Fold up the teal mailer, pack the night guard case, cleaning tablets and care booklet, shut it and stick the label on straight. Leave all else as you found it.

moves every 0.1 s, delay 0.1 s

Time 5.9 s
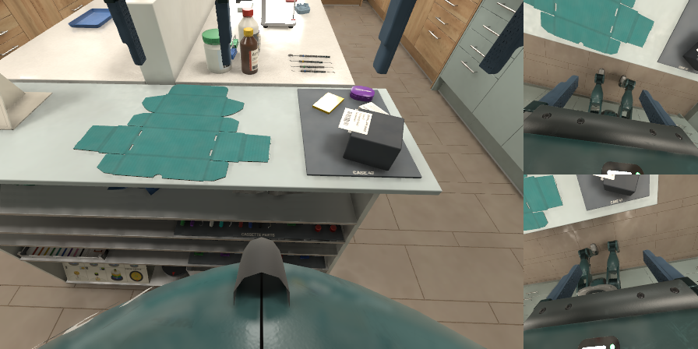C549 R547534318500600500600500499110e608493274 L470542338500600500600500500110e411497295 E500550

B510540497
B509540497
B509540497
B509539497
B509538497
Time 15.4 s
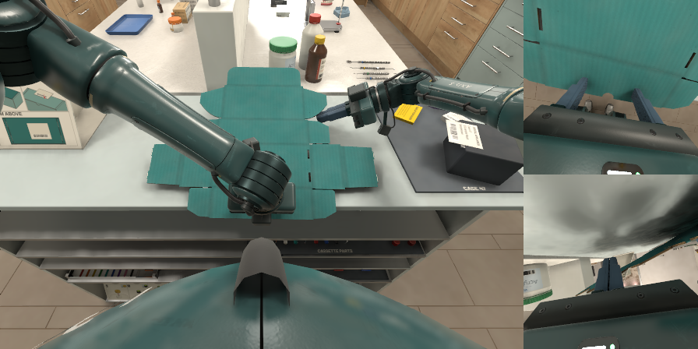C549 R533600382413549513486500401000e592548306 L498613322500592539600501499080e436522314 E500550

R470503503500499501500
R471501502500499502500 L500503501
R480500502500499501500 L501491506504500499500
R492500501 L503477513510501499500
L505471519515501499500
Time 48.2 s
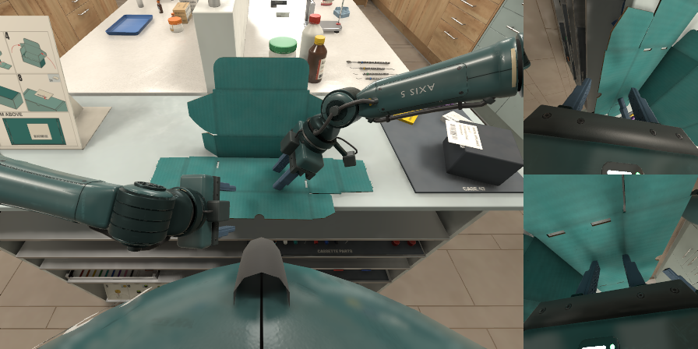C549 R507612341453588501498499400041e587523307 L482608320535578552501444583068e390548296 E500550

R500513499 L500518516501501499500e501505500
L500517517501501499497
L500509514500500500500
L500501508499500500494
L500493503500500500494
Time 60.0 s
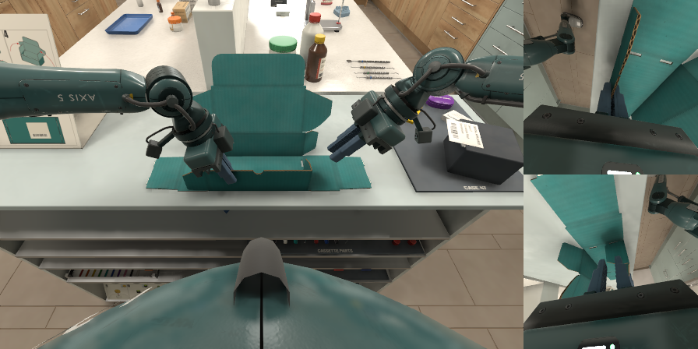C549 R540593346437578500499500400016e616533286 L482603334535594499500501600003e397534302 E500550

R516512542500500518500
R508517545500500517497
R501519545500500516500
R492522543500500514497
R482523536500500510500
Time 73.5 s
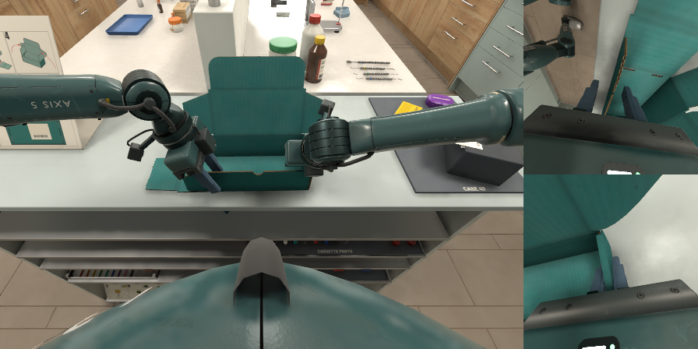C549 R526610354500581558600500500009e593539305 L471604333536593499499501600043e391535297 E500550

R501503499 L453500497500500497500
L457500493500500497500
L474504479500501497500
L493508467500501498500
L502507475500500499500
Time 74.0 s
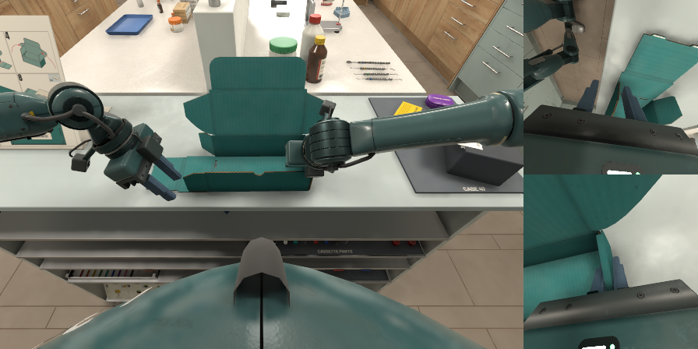C549 R526610354500581558600500500009e594539305 L452605326542591499500501600043e376538279 E500550

L502503491
hold
hold
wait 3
L501501501
hold
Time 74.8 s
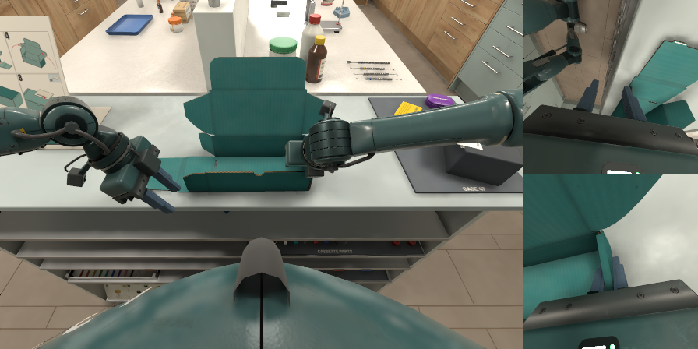C549 R526610354500582558600500500009e594539305 L452606322542591499500501600043e373539276 E500550

hold
L500500500
hold
B500498500
B501495501
B503490503
B504485505
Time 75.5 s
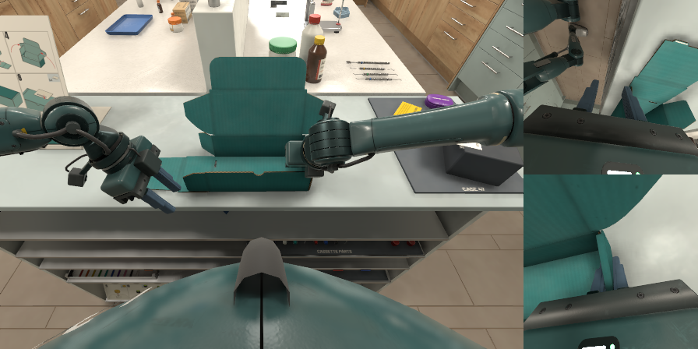C549 R526610354500582558600500499009e594539305 L453606322542591499500501600043e374539276 E500550

B506480507
B507476509
B508472510
B509468511
B510465512
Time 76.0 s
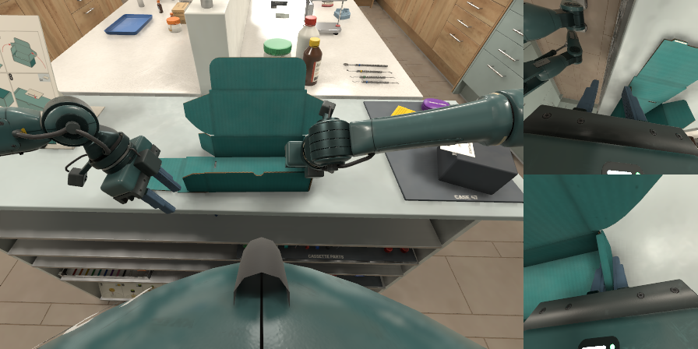C549 R526610353500582558600500500009e595539306 L453606322542591500500501600043e375539276 E500550

B510464513
B510463513
B510463513
B511463513
B510464513
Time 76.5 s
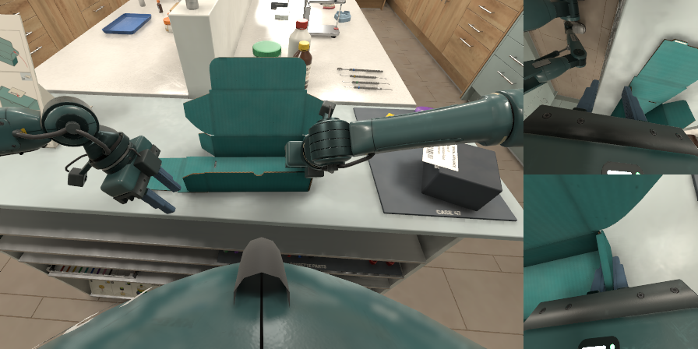C549 R526610353500582558600500500009e594539305 L453606322542591500500501600043e373539276 E500550

B510466512
B509469511
B508472510
B507476509
B505480507
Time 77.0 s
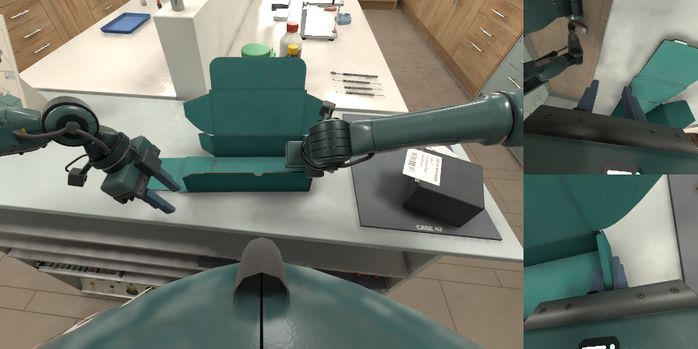C549 R525610353500582557600500500009e593539305 L453606322542591499500501600043e373539276 E500550

B504485505
B503490504
B502495502
hold
hold
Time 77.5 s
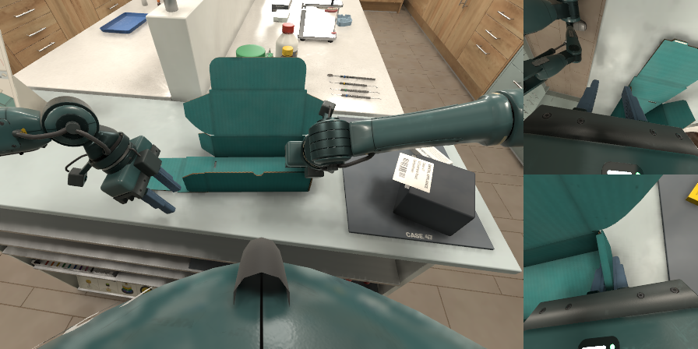C549 R525610353500582557600500500009e593539305 L453606322542591499500501600043e373539276 E500550

R500500500500500500500 L513504498
L524508498501499500500
L519506510
L508502524
L506500527
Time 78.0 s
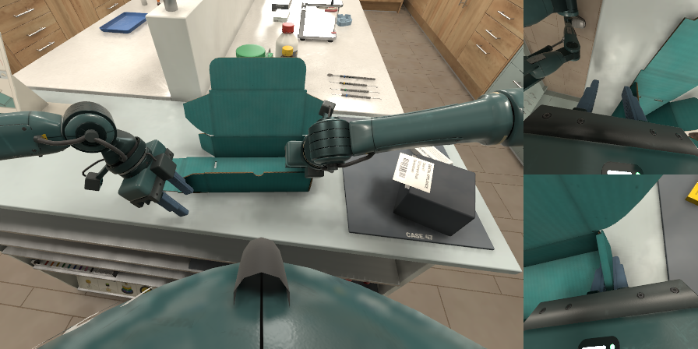C549 R525610353501582557600500499009e593539305 L459608323542591501499500600043e376540281 E500550

L511500523
L517499516500500499500
L521500510
L522500504
L521500498e511496512
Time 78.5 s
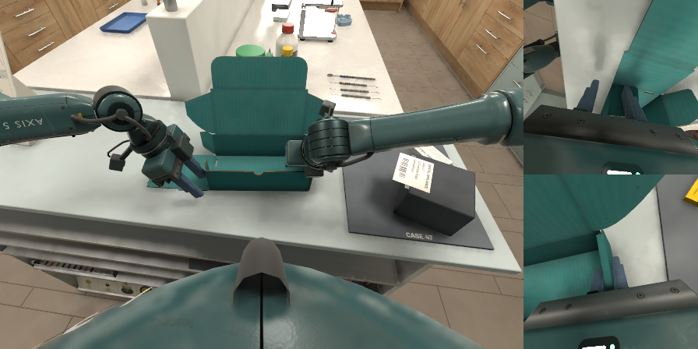C549 R526610353502582557600499498009e593539305 L466608333542591500499500600043e384541290 E500550

L519500492
L516500491500500500495
L511499499
L507499507500500500495
L503499507
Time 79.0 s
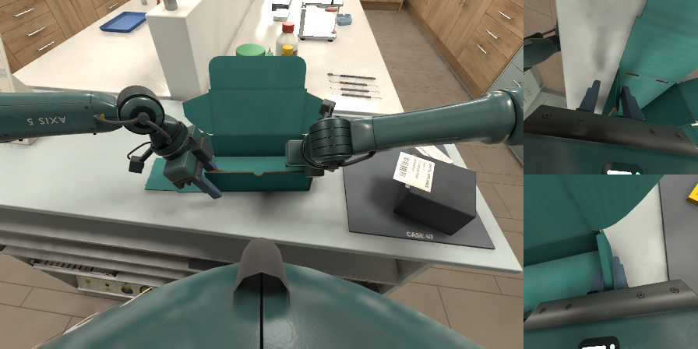C549 R525609353500582557600500500009e594539305 L475607332542591501499500600034e389539296 E500550

L501500501500500500495
hold
L499500499500500500495
hold
L500500499500500500495
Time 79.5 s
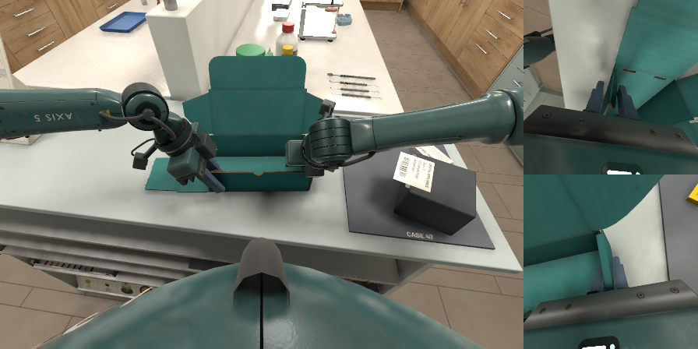C549 R525609353500582557600500500009e594539305 L475607333542591501499500600025e390539296 E500550

hold
L500500500500500500495
hold
L500500500500500500495
hold
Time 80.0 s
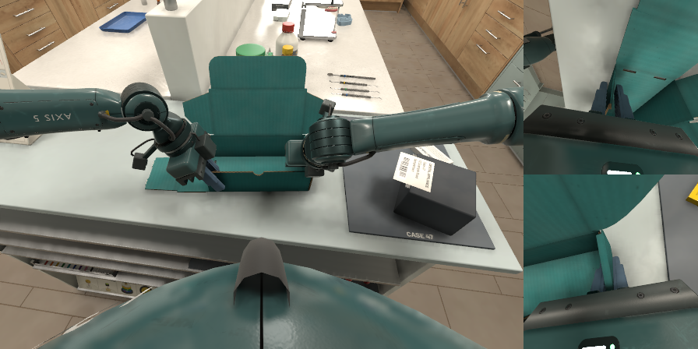C549 R525609353500582557600500500009e594539305 L475607333542591501499500600015e389539296 E500550

L500500499500501500497
hold
hold
L499499500499500500519
L498497501
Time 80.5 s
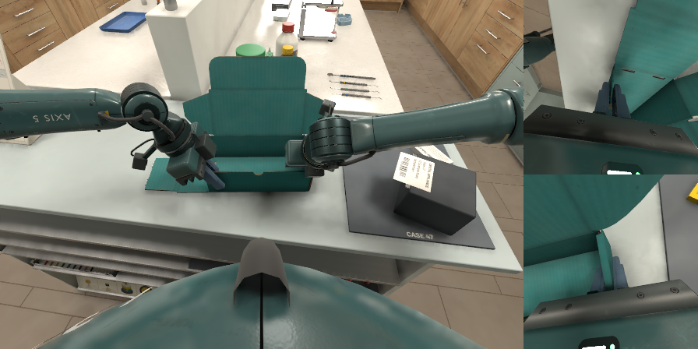C549 R525610353500582557600500500009e594539305 L475607333542591502498499600009e389539296 E500550

L497496503
L496493503
L488477503
L479463505500501499495
L469469510500501493500
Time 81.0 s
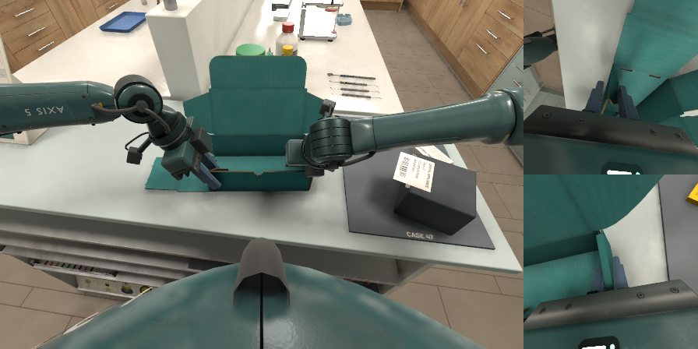C549 R525609353500582557600500500009e594539305 L473602334542591501498500600027e388537294 E500550

L462484517500500486495
L460495524500500483495
L463499529500500482500
L472504535500500482495e500514499
L481510541501500482500e511517513
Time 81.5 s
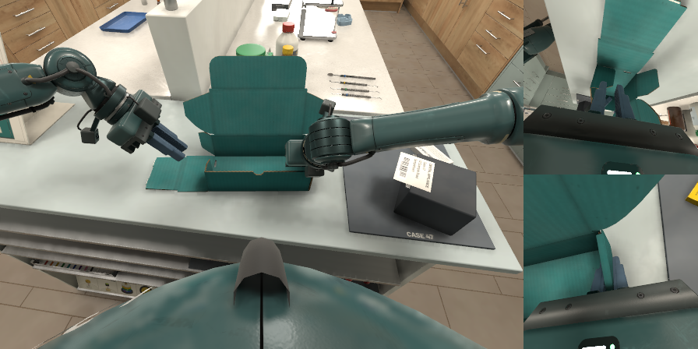C549 R526609353500582557600500500009e593539305 L452593346565576500499501600012e378542283 E500550

L491514544501500483497e521524523
L497518544500500483500e529529526
L506520543500500486497
L515522538501500489500
L529522525
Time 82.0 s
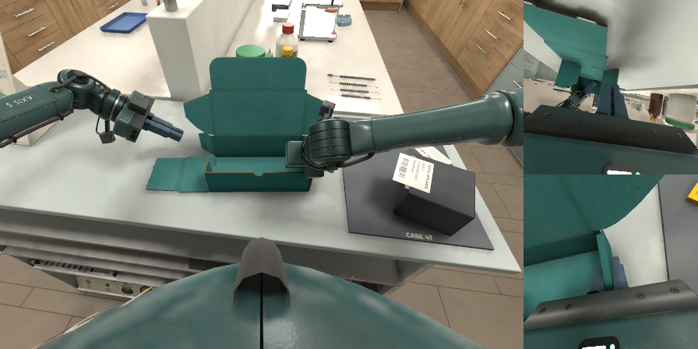C549 R526610353501582557600500500009e593539305 L449601366583556500499501600000e390554294 E500550

L537521511500499499540
L525513498500499500540
L505505488500500500540
L493500483501500500533
L495500481
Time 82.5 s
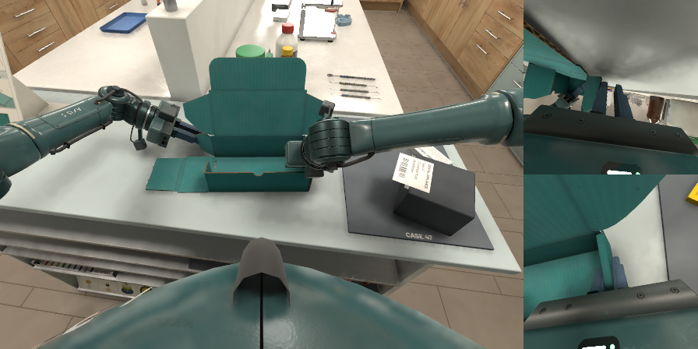C549 R525610353500582557600500500009e593539305 L460610370586551501499500600018e399561299 E500550

L501500480500500500500
L506500479499500498500
L514500481499500496500
L520500486500500494500
L523500493500501494500
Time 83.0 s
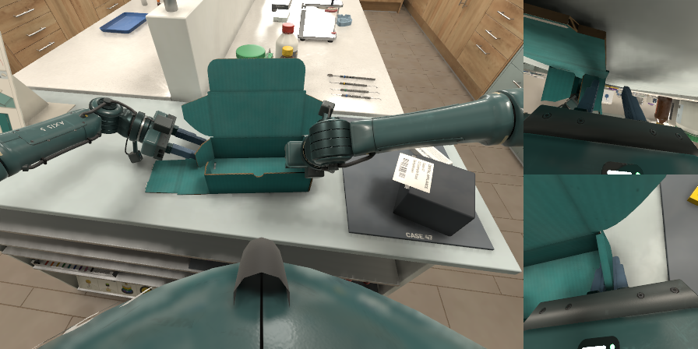C549 R525610353499582557600500501009e594539305 L462609360587549501498500600042e390561292 E500550

L522500499500501495500e509505506
L521500506500500496500e513504510
L518499509500500497495
L511500501
L505499490500499499495
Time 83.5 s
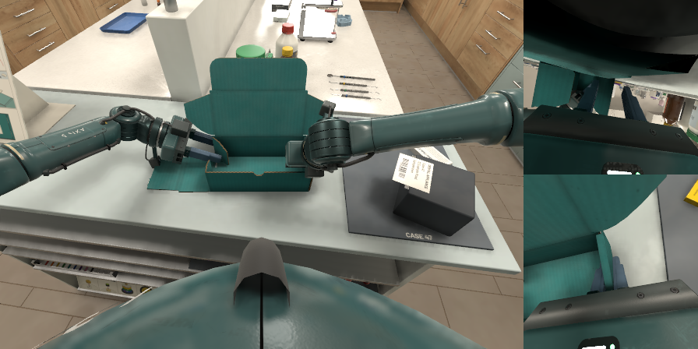C549 R526610353501582557600500499009e593539305 L474609361591541500500500600037e395565295 E500550

L501500490500499500500
L500500496500500500495
hold
L500500500500500500495
hold
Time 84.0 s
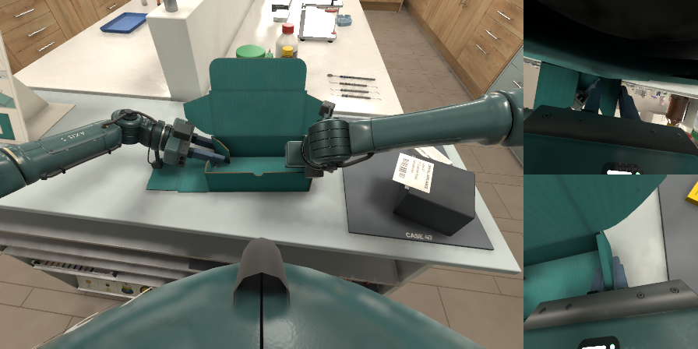C549 R525610353501582557600500499009e593539305 L474609357591540501499500600029e393565293 E500550

L500500500500500500495
hold
L501500500500500500495
hold
L501500499500500500495
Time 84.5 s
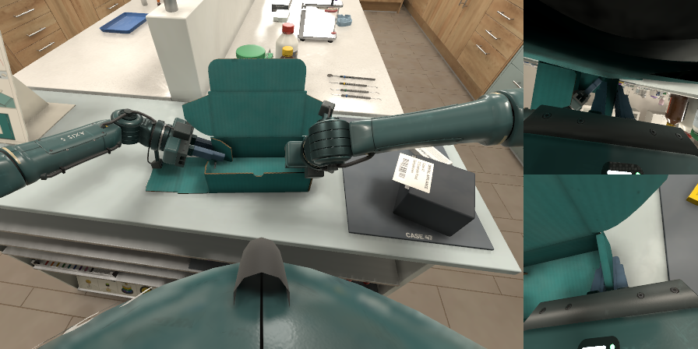C549 R525610353500582557600500500009e594539305 L474609358591541501499500600014e393564293 E500550

hold
L501500499500501500497
hold
hold
hold
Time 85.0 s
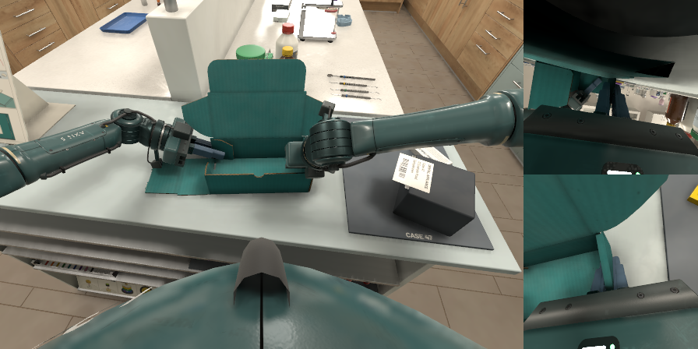C549 R525610353499582557600500501009e594539305 L474609358591541501499500600006e393564293 E500550

R500501501 L499499498500500500516
L498498497
L496498497
R500502500 L492497498
L478491499
L463485499501501500494
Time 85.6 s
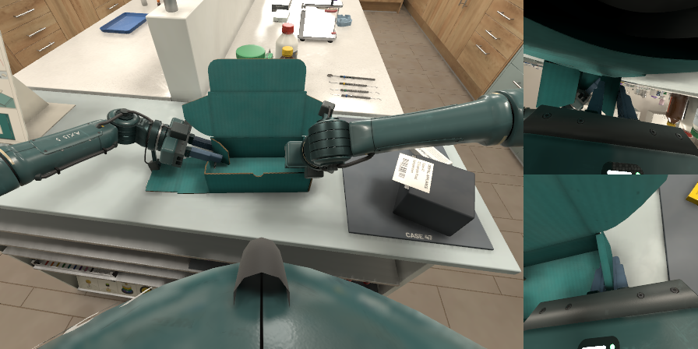C549 R525610353500582557600500500009e593539305 L472608357591541501499500600022e391564292 E500550

L462486499508506504500
L470490498515511508494
L475492498519514509500
L475493498519515510497
L475494498519515510500
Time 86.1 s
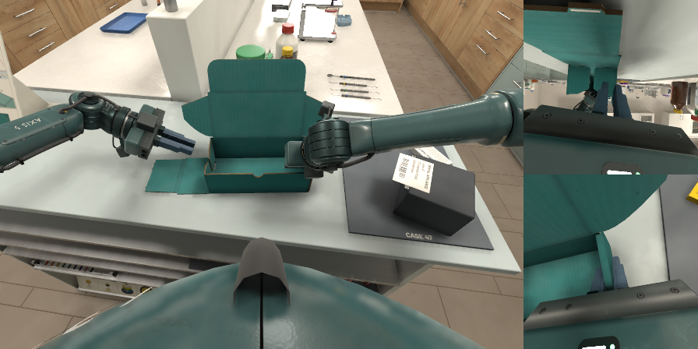C549 R525610353500582557600500500009e593539305 L456602356587549497513482597010e385558288 E500550

L475493497519514510497
L476494496519514510500e490486492
L476495495519515510500e490487491
L476497494519515509500e490490490
L476498494519514509500
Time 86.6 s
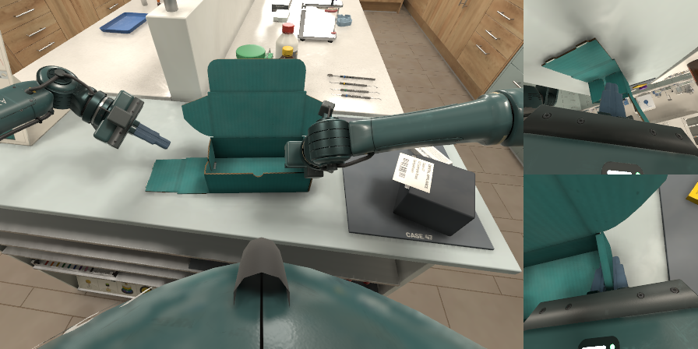C549 R525610353500582557600500500009e593539305 L442598354575566495543456578000e381552285 E500550

R501501500501500502500 L476499493519514510500
R501501500500499504500 L477501492519514510500
R501501500500499505500 L478504491519514510500
R501500500500499505500 L480507490519514510500
R501500500500499505500 L484512490519515509500
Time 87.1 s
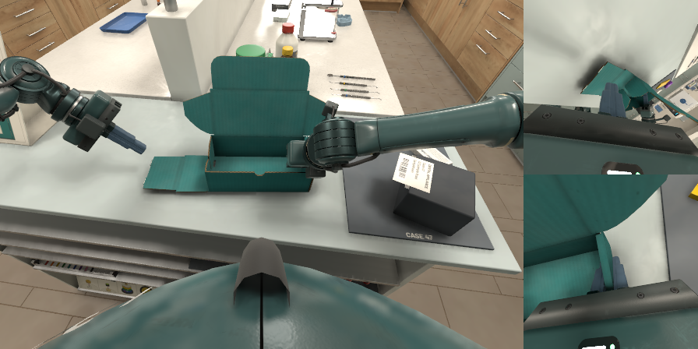C549 R525610353496582557600505500009e596540303 L428599349561579504571443541000e373548275 E500550

R500500500500499504500 L488517491519515509500
R500500500500500503500 L495521493519514510500
L501522495518513509500
L503514498511508505500
hold
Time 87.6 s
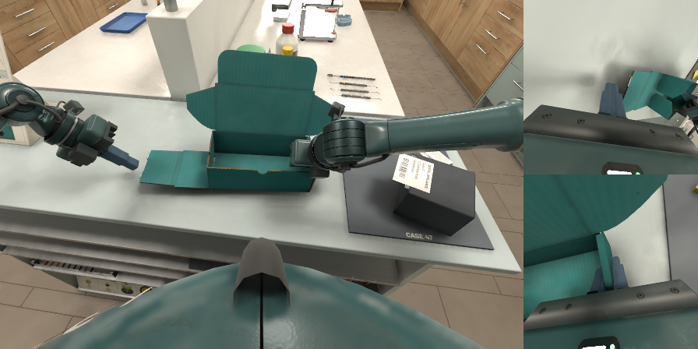C549 R526610353491582556599510501009e598540302 L425608345550585516586449504000e370548268 E500550

hold
hold
L500500500500500500500
hold
R499499501
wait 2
R500500500
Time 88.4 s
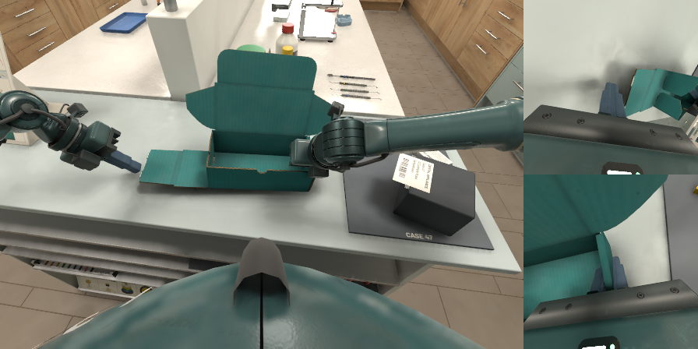C549 R525610353491582556599510501009e598540302 L425609345549585518586450501000e370549268 E500550

hold
L502500500
L515501500
L528502500
R500500500501500497500 L527501500500500497500
R499501500501500494500 L519497500500500495500
R496501500501501494500 L517486499e502494506
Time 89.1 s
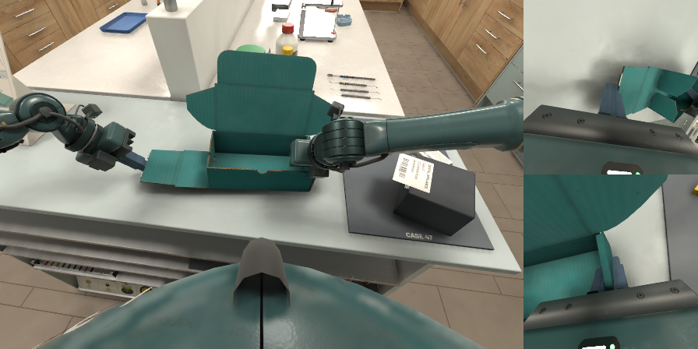C549 R526610353493582557600508501009e597540303 L433609345550585518586449501000e371550270 E500550

R495501500501501496500 L520475499500501500500e502491507
R498501500501501498500 L520474500500500502500
L519480500500500502500
L517483500500500502500
L518483500500500502510
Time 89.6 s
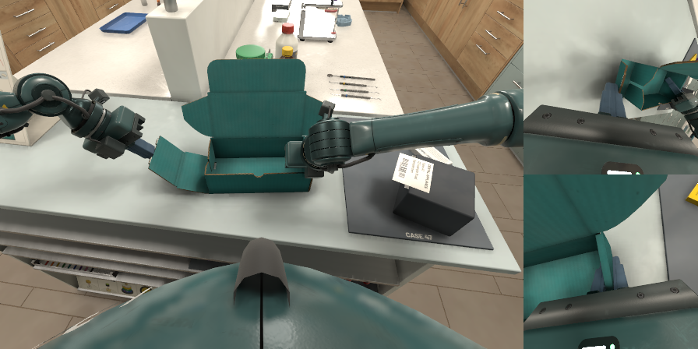C549 R525610353500582557600500500009e594539305 L443598346550584518586448501000e373546275 E500550

L523482500501500501500
L529482501503499500524
L531485503505498500500
L531489504506497500540
L531496503506496504500
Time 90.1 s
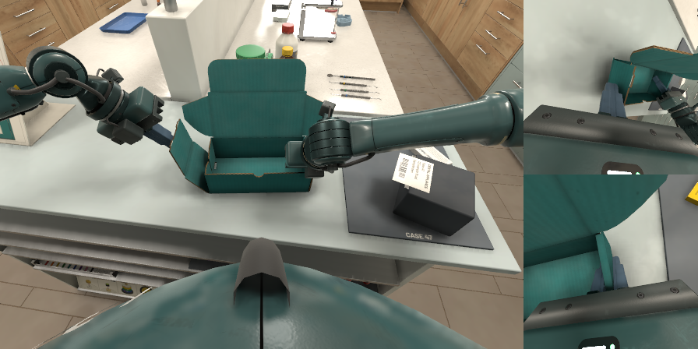C549 R525610353500582557600500499009e593539305 L456589347548584524587450501000e377545282 E500550

L531503504506496507540
L526511504507496507540
L520516505508496506536e514502516
L513517505509497507500
L509514505509497509514
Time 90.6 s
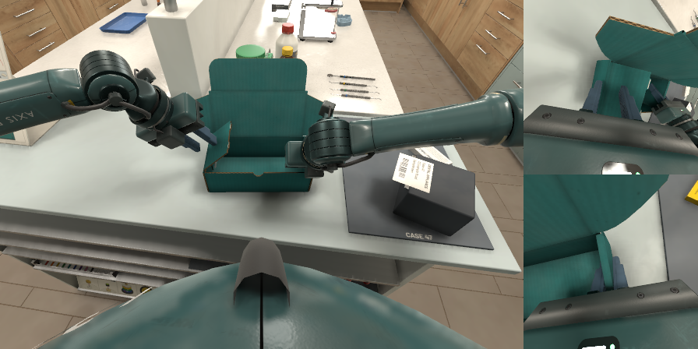C549 R526610353501582557600500499009e593539305 L469593349536585538592460501041e385545291 E500550

L505513504509497513500
L503512504509497517500
L503514506508498518500
L503516507507498517494
L500519507506499514500
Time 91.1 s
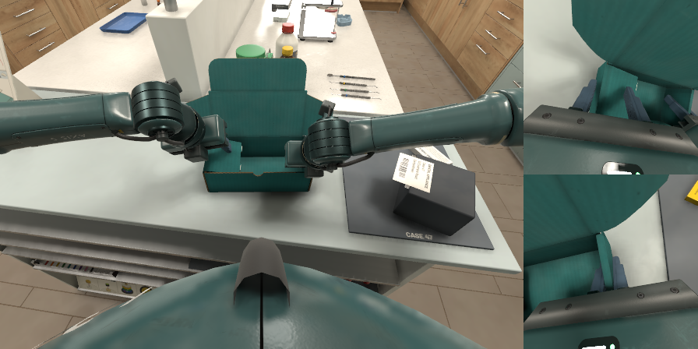C549 R525610353501582557600499499009e593539305 L472599351515584552598483500050e393546299 E500550

L498520507504500512496
L498515505502500507500
hold
hold
L500502500499500500497
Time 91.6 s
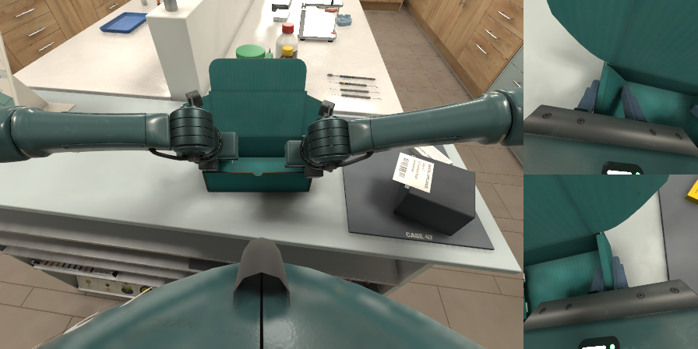C549 R525610353501583556600499499009e593539306 L472605353499582558600500501041e401548303 E500550

L500502500499500500509
hold
L500502500500500499490
L498503501501501499490
L498504501501501499490
